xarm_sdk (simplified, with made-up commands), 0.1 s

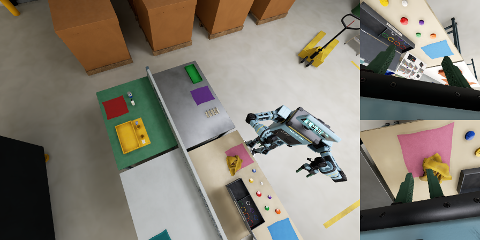R 422 -219 348, 14 -4 -99, 34 94 1, 26. L 447 223 462, 48 13 -87, -26 97 0, 90. Base. Camera 1336 -696 1970, -31 -21 -93, -66 75 5
right.set_servo_cartesian([422.2, -218.7, 347.6, 179.4, 8.3, 160.3])
right.set_gripper_position(203)
left.set_servo_cartesian([446.5, 223.2, 461.7, -180.0, 30.0, -165.0])
left.set_gripper_position(698)
base.move(0.0, 0.0, 0.0)

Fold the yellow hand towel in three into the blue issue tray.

right.set_servo_cartesian([422.1, -218.8, 347.5, 179.5, 8.2, 160.3])
left.set_servo_cartesian([446.3, 223.0, 461.7, -180.0, 30.1, -165.0])
base.move(44.4, 10.4, -6.8)
